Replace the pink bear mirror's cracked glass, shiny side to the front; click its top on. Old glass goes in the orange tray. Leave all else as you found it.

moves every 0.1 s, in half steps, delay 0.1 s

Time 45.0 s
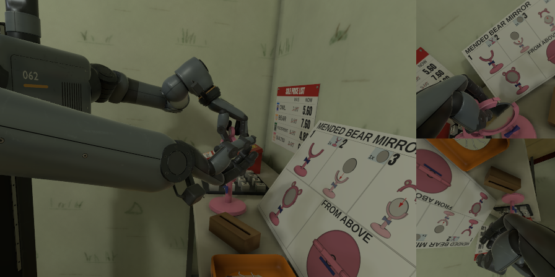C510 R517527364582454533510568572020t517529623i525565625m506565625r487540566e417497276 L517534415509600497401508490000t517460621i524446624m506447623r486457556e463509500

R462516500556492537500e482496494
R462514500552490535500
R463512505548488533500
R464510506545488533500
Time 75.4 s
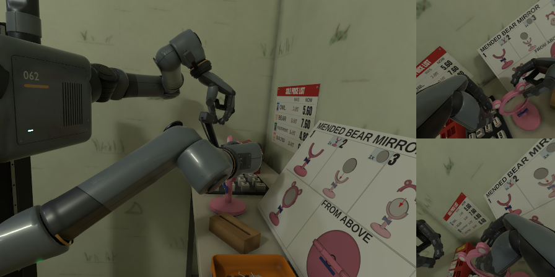C510 R519535403488512599599499512030t517523624i526570625m506570625r487540565e421561322 L507517426500600499401500487000t517463624i524447625m506448625r487460567e456495508

L515506483t500495500
L524510475500500497500t501491497i500506498m500504498r500500499
L530510470502498496500t503479491i499512495m500510494r500500497
R501498489 L529510469502498496500t503478490i499513495m500511494
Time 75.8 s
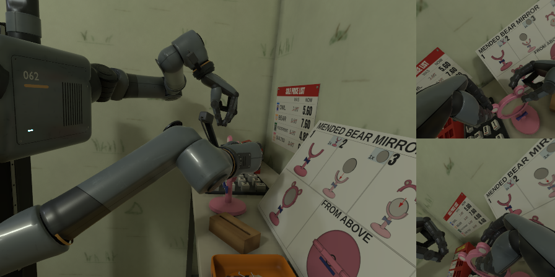C510 R519535403488512599599499512030t517523624i526570625m506570625r487540567e421561322 L511519422501600499401501487000t517458623i524448625m506450624r487460566e462498503

R503496472 L529512469502500496500t503483493i499510496m500507496r500500497
R503494459 L524516473502500496500t501492497i500506498m500503499r500500497
R502494452 L519520479t500500499i500501499m500499500r500500497
R497492448 L511524488500498497500t500500499m500499500r500500497
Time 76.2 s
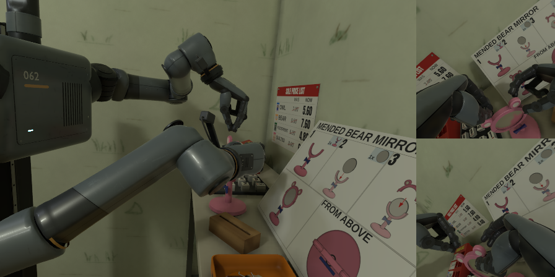C510 R519534396488512599599499512030t517523624i526570625m506570625r487540567e420560319 L517522416503600501401503486000t516458623i524448625m506451624r487460562e467501497

R487492443 L503524495m500499500r500499498
R483492447 L500518500
R485490456 L498510501r500499500
R490494472 Lr500500501
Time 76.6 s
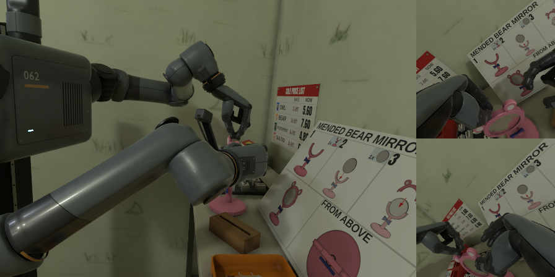C510 R517532384489512599599499512030t517523624i526570625m506570625r487540567e416560313 L518526415504600501401504485000t516459622i524448624m506450624r487459560e467503497

R496498488
Lr500500501
Lm500501500
hold
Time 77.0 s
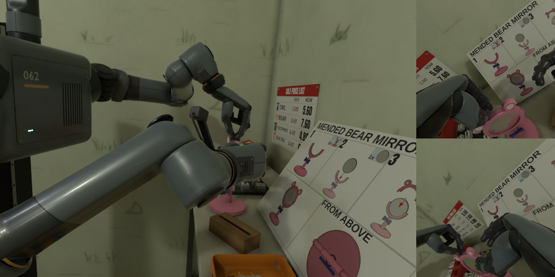C510 R516532382488512599599499512030t517523624i526570625m506570625r487540567e415559313 L518526415504600501401504485000t516459622i524448624m506450624r487459561e467503497

L497504500
L497512500
L497516500
L498518501t501492498i500505499m500503499r500500501
L500524500t503479491i499512495m500510494r500500501
